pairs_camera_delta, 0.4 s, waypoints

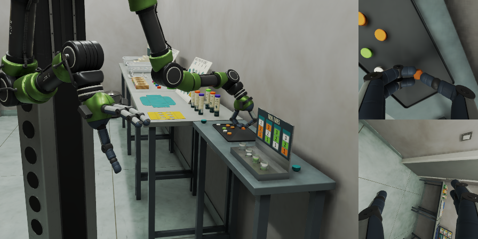R -113 55 771, 63 67 -38, 44 -72 -54, 126, tips 0 -75 146, 12 74 147, -12 74 147. L 298 41 1637, 3 97 23, 89 8 -45, 7, tips 0 12 129, 12 -12 131, -12 -12 130. Base. Camera 484, 3 -97 -26

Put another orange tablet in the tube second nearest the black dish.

R: rotation rx=+0.0 ry=+0.0 rz=-0.1 index index_x=+0 index_y=+0 index_z=+0 middle middle_x=+0 middle_y=+0 middle_z=+0 | L: position x=-57 y=+14 z=-157 rotation rx=+0.2 ry=+2.4 rz=+0.1 grip=-7 thumb thumb_x=+0 thumb_y=-3 thumb_z=-2 index index_x=+0 index_y=+2 index_z=-1 middle middle_x=+0 middle_y=+2 middle_z=-1 | base forward=+0 left=+0 turn_left=+0.0
